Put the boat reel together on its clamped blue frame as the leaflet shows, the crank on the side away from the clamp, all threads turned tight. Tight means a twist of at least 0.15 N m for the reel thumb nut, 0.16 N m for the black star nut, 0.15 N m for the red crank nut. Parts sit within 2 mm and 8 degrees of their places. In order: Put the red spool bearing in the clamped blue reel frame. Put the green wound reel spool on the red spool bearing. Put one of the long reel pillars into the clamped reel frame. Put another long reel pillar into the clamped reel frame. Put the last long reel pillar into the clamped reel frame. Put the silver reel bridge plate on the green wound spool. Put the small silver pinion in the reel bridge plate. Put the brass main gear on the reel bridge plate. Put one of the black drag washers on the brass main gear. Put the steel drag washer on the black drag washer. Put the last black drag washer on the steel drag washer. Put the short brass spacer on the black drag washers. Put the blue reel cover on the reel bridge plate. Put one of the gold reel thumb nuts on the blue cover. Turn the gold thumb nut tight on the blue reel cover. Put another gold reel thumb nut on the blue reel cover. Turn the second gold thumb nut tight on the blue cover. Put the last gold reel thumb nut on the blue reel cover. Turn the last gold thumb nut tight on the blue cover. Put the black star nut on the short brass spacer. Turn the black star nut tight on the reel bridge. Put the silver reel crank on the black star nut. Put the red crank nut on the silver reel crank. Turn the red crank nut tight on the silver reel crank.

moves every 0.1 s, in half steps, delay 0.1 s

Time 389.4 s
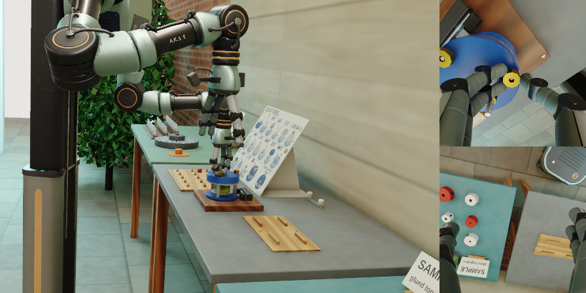C510 R504542527503600500453501588126t500425646i512574647m488574647e432506498 L505597683500600500443500418014t500517646i512486647m488486647e426539687

L497500503500618500500t500492497i500505497m500502498
L497498503500618500500t500489496i500508497m500503498
L497498503500620500500i500509497m500504498
L497498503498620501500i500509497m500505498
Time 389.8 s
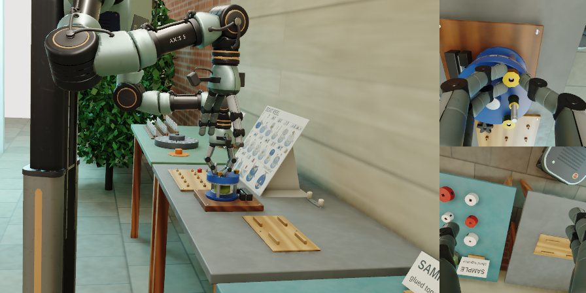C510 R504542527503600500453501588126t500425646i512574647m488574647e432506498 L505597684500600501401500485012t500515645i512486647m488487646e426539687

L500498503498620501500
L500498503500594500500t500496498i500505498m500503499
L498498501500540500500t500499500i500501500m500501500
L497498500500484500500t500501500i500498500m500498500
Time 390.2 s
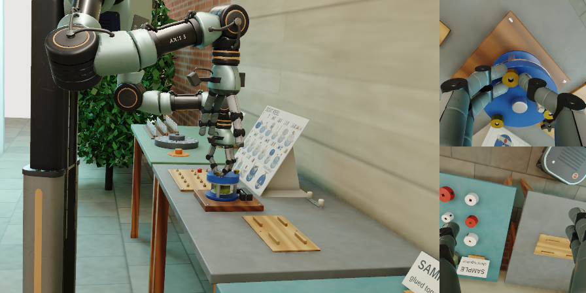C510 R504542527503600500453501588126t500425646i512574647m488574647e432506497 L505597684500600500420500560011t500515645i512485647m488487646e426539688

L497498500500428500500t500503500i500497500m500497500
L497498500500396500500t500503500i500496500m500496500
L497498500500382500500m500498500
L497500500500384500500t500501500m500498500
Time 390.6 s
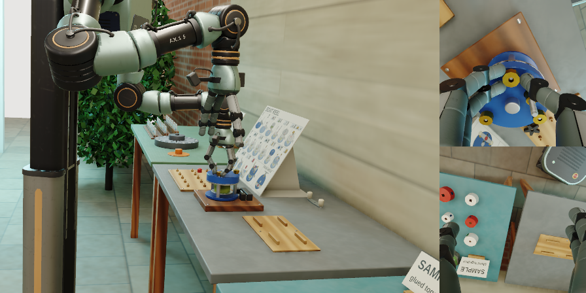C510 R504542527503600500453501588126t500425646i512574647m488574647e432506497 L505597684500600500403500525017t500518646i512483647m488484647e426539688

L497500500500384500500
L499498498500384500500i500501499
L500498500502380499500t500501500
L500498500502388499500t500495500i500506499m500504500
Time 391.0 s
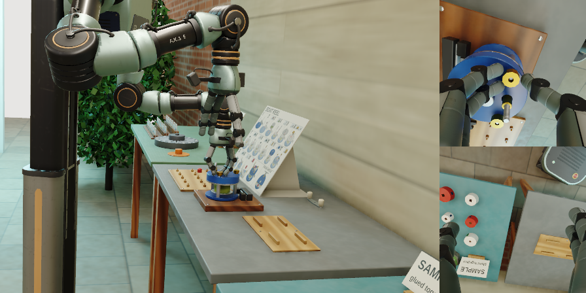C510 R504542527503600500453501588126t500425646i512574647m488574647e432506497 L505597684499600500416499446020t500518646i512481647m488482647e426539687

L498500501499436498500i500505500m500505500
L498500501499494498500t500494500i500505500
L497498503500554500500t500500499i500499500m500505500
L497498503500594500500t500497499i500501500m500501500
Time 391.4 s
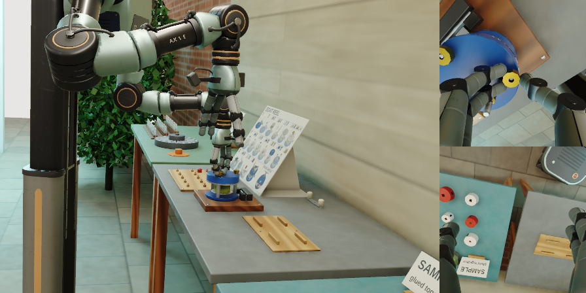C510 R504542527503600500453501588126t500425646i512574647m488574647e432506497 L505597683500600500450500414014t500516646i512485647m488486647e426539687

L498500504500612500500t500494498i500504499m500502499
L500500503500616500500t500491497i500508497m500504498
L498498504500620500500t500490496i500509497m500506497
L498498501500620500500
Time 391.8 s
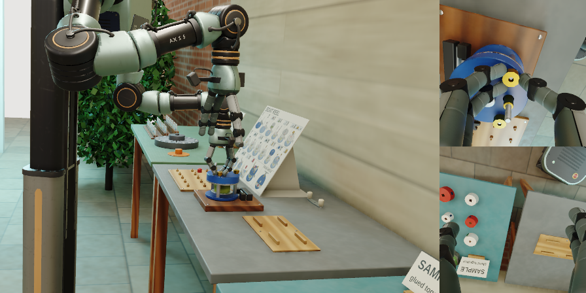C510 R504542527503600500453501588126t500425646i512574647m488574647e432506498 L505597684500600500405500469012t500515646i512485647m488487647e426539687

L500498503500618500500
L500498503500618500500
L498498501500584500500t500496499i500503499m500503499
L498498501500532500500t500501500i500499500m500499500
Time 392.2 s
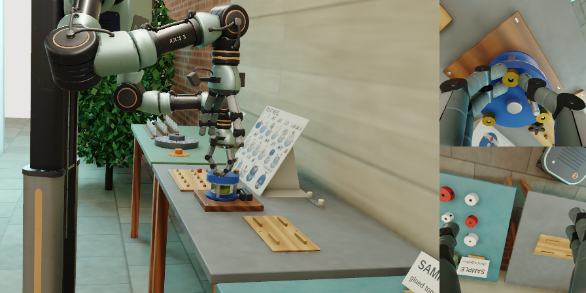C510 R504542527503600500453501588126t500425646i512574647m488574647e432506498 L505597684500600500413500550011t500514645i512485647m488487646e426539688

L497498500500470500500t500502500i500498500m500498500
L497498500500420500500t500503500i500497500m500497500
L496498498500392500500t500503500i500497500m500497500
L497500500500382500500
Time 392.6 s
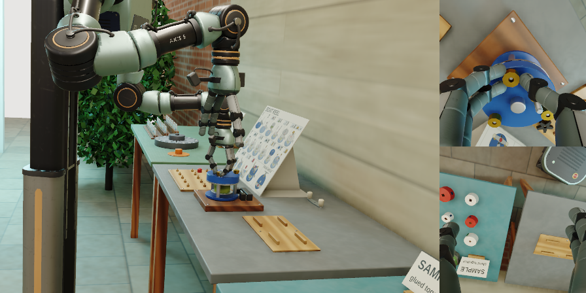C510 R504542527503600500453501588126t500425646i512574647m488574647e432506497 L505597684500600500409500541015t500517646i512484647m488485647e426539687

L497500500499382498500i500499500
L498498501499382498500m500499500
L498498501500382500500m500499500
L500498500500380500500
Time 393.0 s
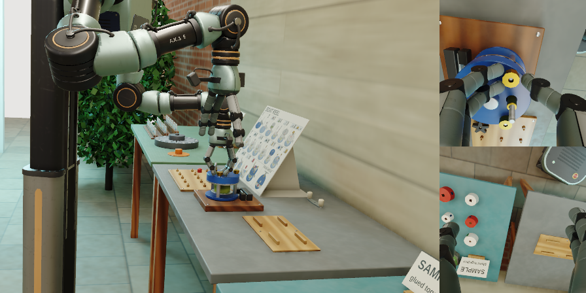C510 R504542527503600500453501588126t500425646i512574647m488574647e432506497 L505597684500600500408500460020t500519646i512482647m488483647e425539687

L499500498500398500500t500494500i500506500m500505500
Lm500505500
L498500501500504500500t500494500i500506500m500505500
L497498503500562500500t500500499i500501499m500505500
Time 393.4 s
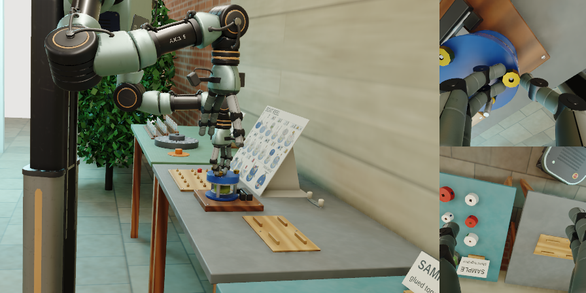C510 R504542527503600500453501588126t500425646i512574647m488574647e432506497 L505597683500600500452500412014t500516646i512484647m488485647e426539687

L498498504500598500500t500496498i500504498m500502499
L498500504500616500500t500492496i500506497m500503498
L497500503500620500500t500489496i500509497m500504498
L498498501500618500500m500504498
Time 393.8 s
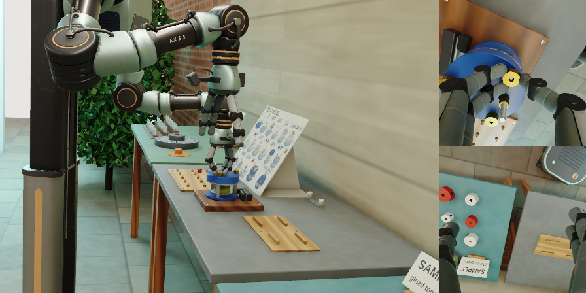C510 R504542527503600500453501588126t500425646i512574647m488574647e432506498 L505597684500600500411500454012t500515646i512485647m488488646e426539687

L498498501500620500500
L500498503498620501500i500509497m500505498
L498498501498614501500
L498498501500578500500
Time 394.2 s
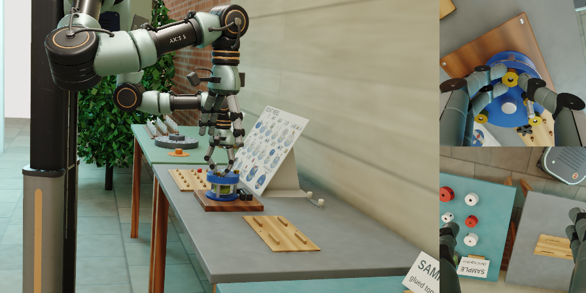C510 R504542527503600500453501588126t500425646i512574647m488574647e432506498 L505597684500600500407500536010t500514645i512485647m488488646e426539688

L497498500500534500500
L497498500500508500500t500493498i500508498m500504499
Lm500503499
Lt500494498i500506498
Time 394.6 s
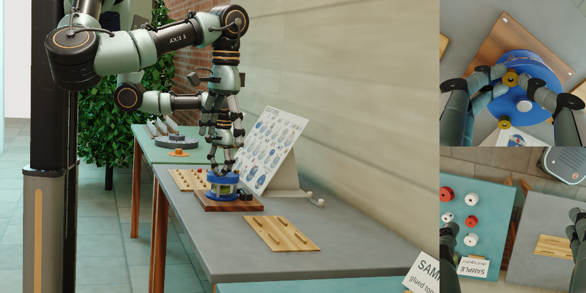C510 R504542527503600500453501588126t500425646i512574647m488574647e432506497 L505597684500600500425500567011t500514645i512485647m488488646e426539688

L496498501500492500500t500497499i500503499m500501500
L497498500500482500500t500500499i500499500m500499500
L497498500500450500500t500502500i500498500m500498500
L496498498500412500500t500503500i500497500m500497500
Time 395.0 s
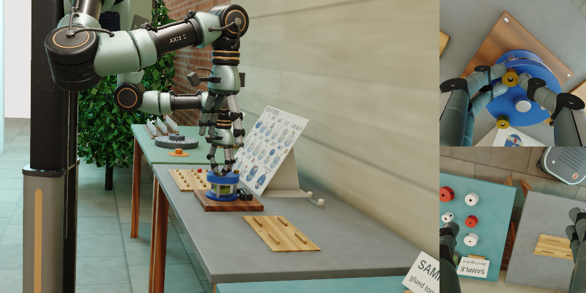C510 R504542527503600500453501588126t500425646i512574647m488574647e432506497 L505597684500600500422500562012t500515646i512484647m488487647e426539688

L496498498499388498500t500503500
L497500500499384498500m500498499
L498500501500382500500
L500500500500382500500
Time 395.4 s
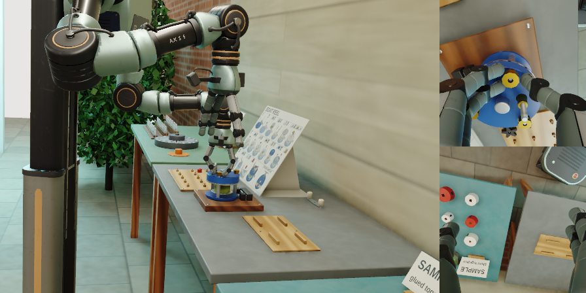C510 R504542527503600500453501588126t500425646i512574647m488574647e432506497 L505597684500600500400500497019t500518646i512482647m488483647e425539688

L500498500500380500500
L500498500500380500500m500499501
L500498500500406500500t500494500i500507499m500503501
L498498501500456500500
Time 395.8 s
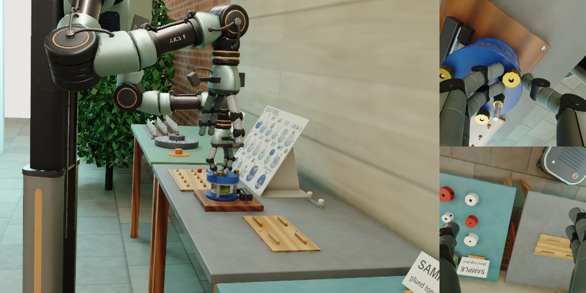C510 R504542527503600500453501588126t500425646i512574647m488574647e432506497 L505597684500600500436500423019t500519646i512481647m488483646e426539687

L497498503500518500500m500505500
L497498503500572500500t500500499i500501500m500505500
L497500503500606500500m500502500
L497500503500616500500t500494498i500504499m500502499
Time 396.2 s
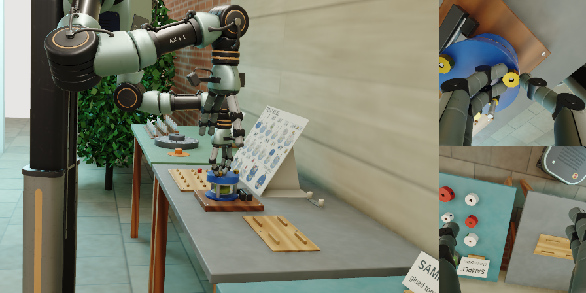C510 R504542527503600500453501588126t500425646i512574647m488574647e432506497 L505597683500600500434500425013t500516646i512485647m488486647e426539687

L497500503500618500500t500490497i500507497m500503498
L497500503500618500500t500488496i500509497m500505498
L498498504500622500500
L498498504500620500500i500509497m500506498
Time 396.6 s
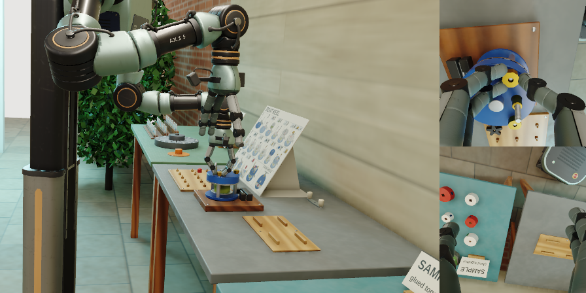C510 R504542527503600500453501588126t500425646i512574647m488574647e432506497 L505597684500600500400500498011t500514646i512486647m488487646e426539687

L500500503500610500500t500493497i500507497m500505498
L500498503500562500500t500498499i500502499m500502499
L498498501500508500500t500501500i500499500m500499500
L497498500500448500500t500502500i500498500m500498500
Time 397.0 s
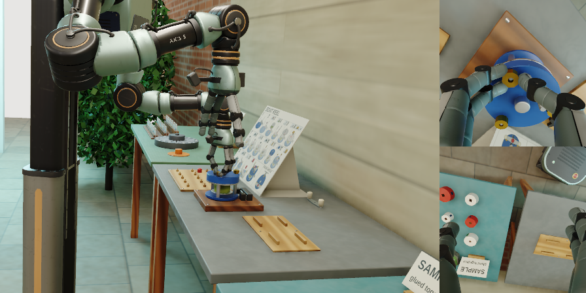C510 R504542527503600500453501588126t500425646i512574647m488574647e432506497 L505597684500600500423500563012t500515646i512485647m488487646e426539688

L497498500500406500500t500503500i500497500m500496500
L497498500499384498500t500503500i500497500
L497500500499380498500
L497500500500382500500
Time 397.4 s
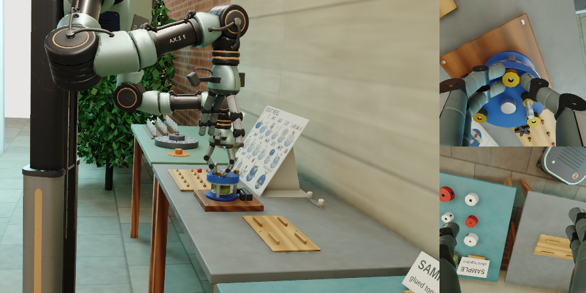C510 R504542527503600500453501588126t500425646i512574647m488574647e432506497 L505597684500600500401500513018t500518646i512482647m488483647e426539687

L500500500500382500500
L500498500500384500500
L500498500500384500500t500498500i500502500m500501500
L500498500500416500500t500494500i500506500m500505500
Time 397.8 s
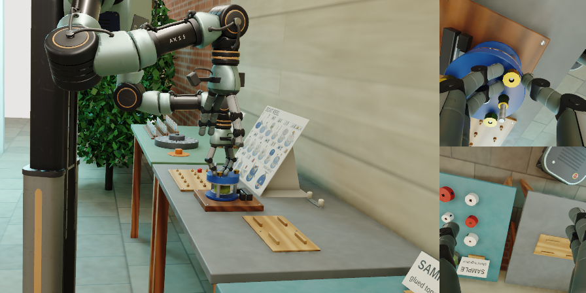C510 R504542527503600500453501588126t500425646i512574647m488574647e432506497 L505597684500600500424500435020t500519646i512481647m488482647e426539687

L498500501499470498500
L497500503499530498500t500499499i500506499m500505500
L497498503500580500500t500500499i500502499m500502500
L497500503500608500500t500494498i500504498m500502499
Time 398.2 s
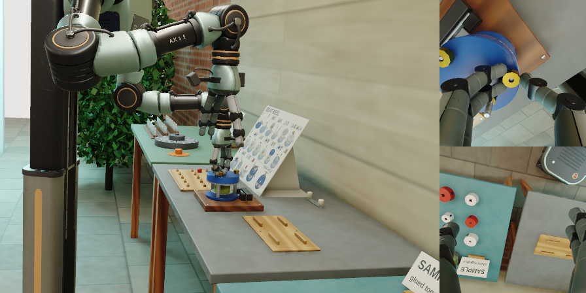C510 R504542527503600500453501588126t500425646i512574647m488574647e432506497 L505597683500600500445500417014t500516646i512485648m488486647e426539687

L497500503500618500500t500490497i500506497m500503498
L497500503500618500500t500488496i500508497m500505497
L498498504500620500500
L498498504500618500500t500491496m500506498
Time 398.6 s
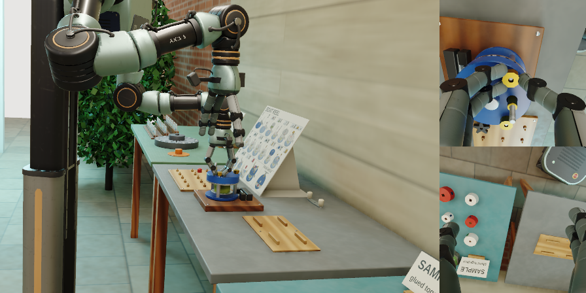C510 R504542527503600500453501588126t500425646i512574647m488574647e432506498 L505597684500600500402500482011t500514646i512486647m488486646e425539687

L498498504500618500500
L500498503500602500500t500494498i500506498m500504499
Lt500499500i500501500m500501500
L498498501500496500500t500501500i500499500m500499500
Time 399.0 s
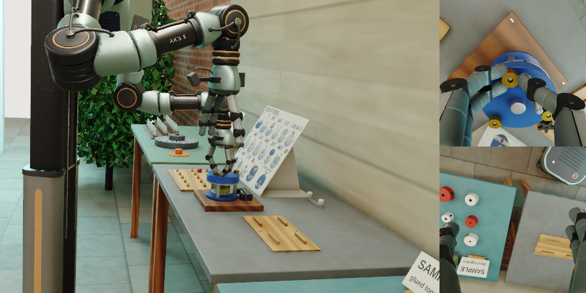C510 R504542527503600500453501588126t500425646i512574647m488574647e432506498 L505597684500600500419500558011t500514645i512486647m488486646e426539688

L497498500500438500500t500502500i500497500m500497500
L497500500500400500500t500503500i500497500m500497500
L497500500500384500500
L497498500500382500500
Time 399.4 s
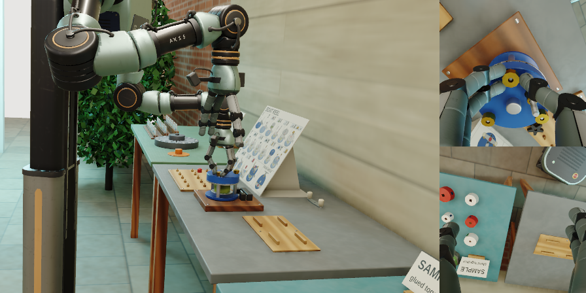C510 R504542527503600500453501588126t500425646i512574647m488574647e432506497 L505597684500600500404500530016t500517646i512483647m488484646e426539688

L499498498500382500500t500502500
L499498498500384500500
L500500500500382500500
L500500500502384499500t500496500i500504500m500502500
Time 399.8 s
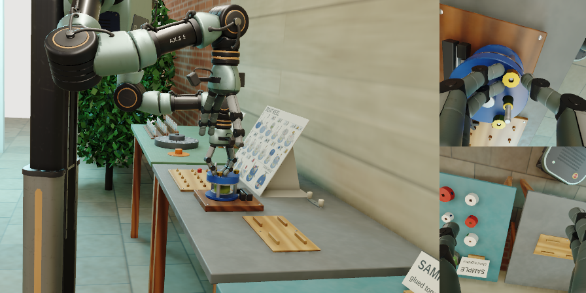C510 R504542527503600500453501588126t500425646i512574647m488574647e432506497 L505597684499600500414499449020t500519646i512482647m488483647e426539687

L498498501502426499500t500494500i500506500m500505500
L497498500499482498500t500494500
L497498503499542498500t500499499i500506499m500505500
L497500503500588500500t500497499i500503499m500501500
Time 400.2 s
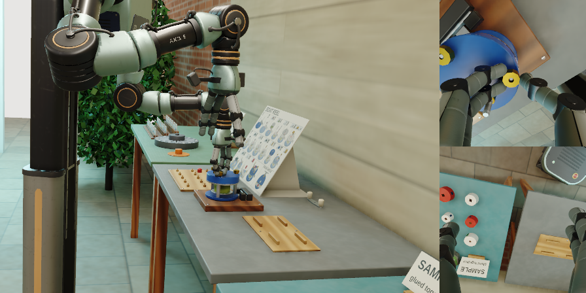C510 R504542527503600500453501588126t500425646i512574647m488574647e432506497 L505597683500600500451500413014t500516646i512485648m488486647e426539687

L497500503500612500500t500493498i500505498m500503499
L497498503500618500500t500489496i500507497m500504498
L498498504500618500500t500489496i500509497m500505498
L500498503500618500500i500509496
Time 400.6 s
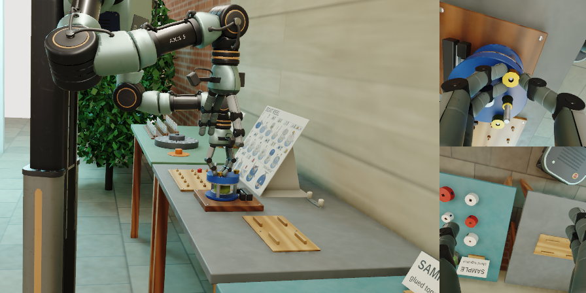C510 R504542527503600500453501588126t500425646i512574647m488574647e432506498 L505597684500600500406500466011t500515646i512485647m488487647e425539687

L500498503500618500500t500491496
L500498503500616500500
L498498501500594500500t500495498i500505498m500503499
L498498501500542500500t500499500i500501500m500501500
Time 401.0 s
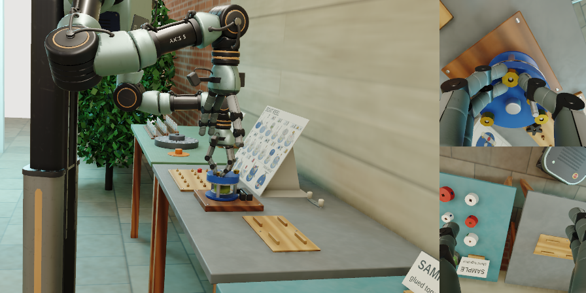C510 R504542527503600500453501588126t500425646i512574647m488574647e432506498 L505597684500600500412500547011t500514646i512486647m488487646e425539688

L497498500500482500500t500501500i500499500m500499500
L497498500500428500500t500503500i500497500m500497500
L497498500500396500500t500504500i500496500m500496500
L497498500500382500500i500496500m500496500
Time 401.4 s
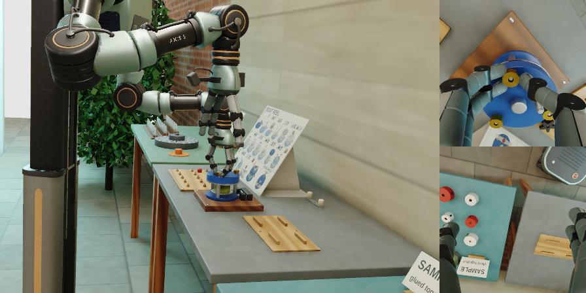C510 R504542527503600500453501588126t500425646i512574647m488574647e432506497 L505597684500600500411500545015t500517646i512484647m488486647e426539688

L497500500500382500500i500498500
L497500500500382500500
L499500498499384498500i500501500
L500498500499382498500t500500499i500501499
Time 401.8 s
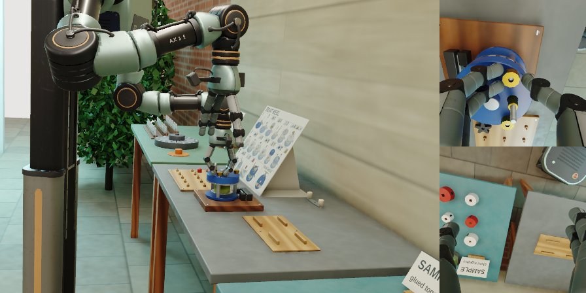C510 R504542527503600500453501588126t500425646i512574647m488574647e432506497 L505597684500600500407500463021t500519646i512481647m488482647e426539687

L500498500500390500500t500494499i500506499m500505499
L498498501500436500500i500506500m500506500
L498500501500492500500i500505500
L497500503500552500500t500501500i500505500m500505500
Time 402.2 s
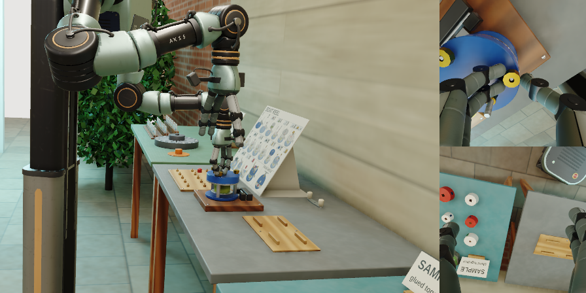C510 R504542527503600500453501588126t500425646i512574647m488574647e432506497 L505597683500600500452500412014t500516646i512485647m488485646e426539687

L497500503500594500500t500498499i500502499m500501499
L497500503500614500500t500494498i500504498m500502499
L497500503500618500500t500490496i500506497m500504498
L497498503500618500500t500490496i500507497m500505498
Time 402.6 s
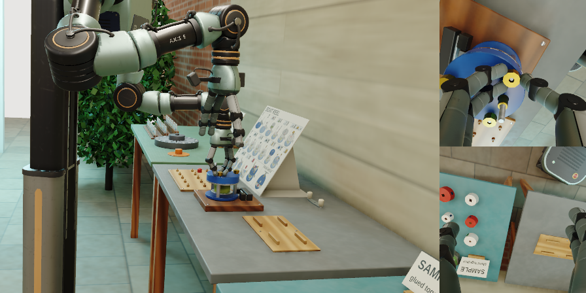C510 R504542527503600500453501588126t500425646i512574647m488574647e432506498 L505597684500600500413500451013t500516646i512486647m488487646e426539687

L498498504500620500500
L498498504500618500500i500508497m500506498
L498498504500618500500t500492497
L498498504500588500500
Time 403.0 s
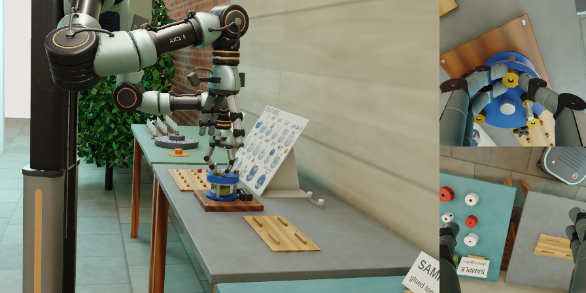C510 R504542527503600500453501588126t500425646i512574647m488574647e432506497 L505597684500600500405500532011t500515645i512486647m488487646e425539687

L498498501500542500500
L498498501500512500500
hold
Li500507498m500505498
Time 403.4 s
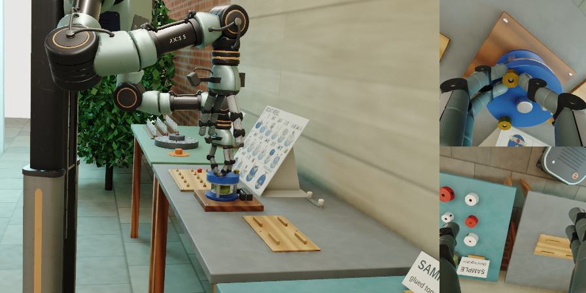C510 R504542527503600500453501588126t500425646i512574647m488574647e432506497 L505597684500600500425500567011t500515645i512486647m488487646e425539688

L497498503500494500500t500496499i500503499m500503499
L497498503500486500500t500501500i500499500m500499500
L497498500500458500500t500502500i500498500m500498500
L497498500500420500500t500503500i500497500m500497500
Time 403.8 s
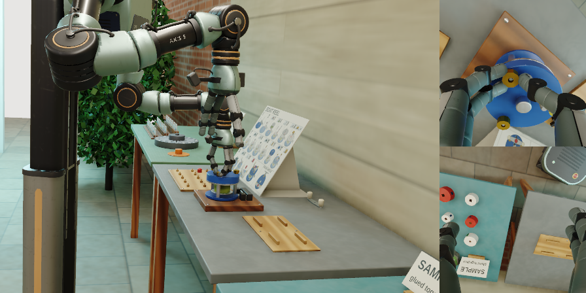C510 R504542527503600500453501588126t500425646i512574647m488574647e432506497 L505597684500600500423500563012t500515645i512485647m488486647e426539688

L497498500500392500500
L497498500500384500500
L499500498499380498500m500499500
L499500498499382498500m500499500
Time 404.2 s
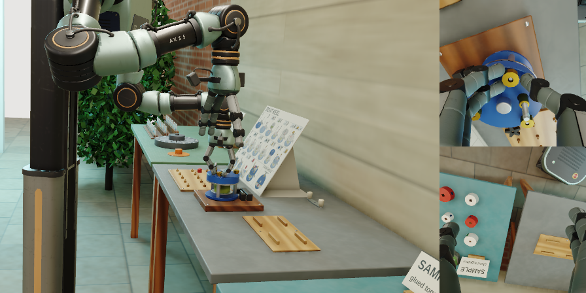C510 R504542527503600500453501588126t500425646i512574647m488574647e432506497 L505597684500600501400500501018t500518645i512482647m488484647e426539687

L499500498500380500500t500501500m500499500
L500498500500382500500
L500498500500400500500t500495500i500506500m500505500
Lt500495500
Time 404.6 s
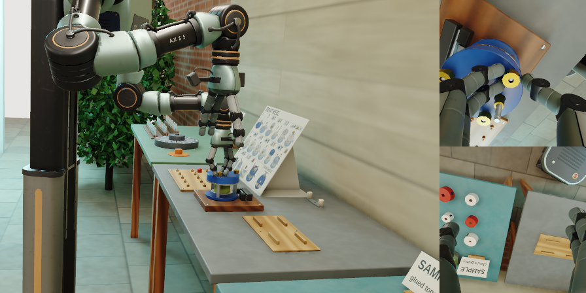C510 R504542527503600500453501588126t500425646i512574647m488574647e432506498 L505597683500600500433500426019t500519645i512482647m488483647e426539687

L497498503500504500500t500495500m500505500
L497498503500562500500t500501500i500501500
L497500503500600500500t500496498i500504498m500502499
L497500503500616500500t500492497i500507497m500504498
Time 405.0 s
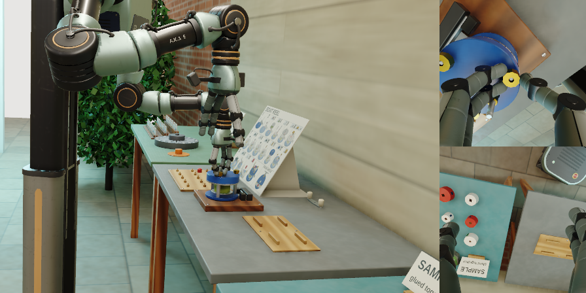C510 R504542527503600500453501588126t500425646i512574647m488574647e432506497 L505597683500600500437500422014t500516646i512485648m488486647e426539687

L497500503499618498500t500490496i500508497m500505498
L497498503500618500500m500505498
L498498504500618500500i500508497
L500498503500620500500t500493497
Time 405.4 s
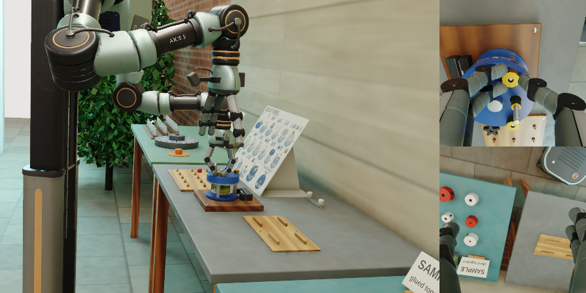C510 R504542527503600500453501588126t500425646i512574647m488574647e432506498 L505597684500600500400500494011t500514645i512486647m488487646e425539687

L500498503498616501500t500494498i500507498m500504499
L498498501500574500500t500497499i500503499m500502499
L497498503500520500500t500501500i500499500m500499500
L496498501500458500500t500502500i500498500m500498500
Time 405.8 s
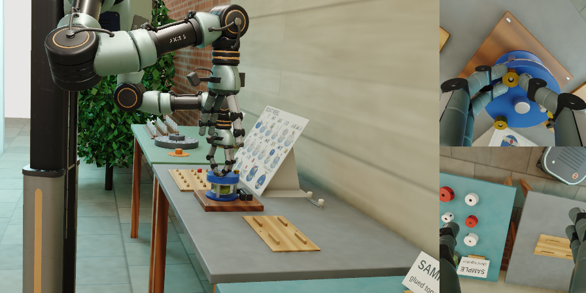C510 R504542527503600500453501588126t500425646i512574647m488574647e432506497 L505598684500600500422500563011t500515645i512486647m488487646e426539688

L497498500500412500500t500503500i500497500m500497500
L497498500500388500500i500497500
L497498500500382500500m500498500
L499500498500380500500
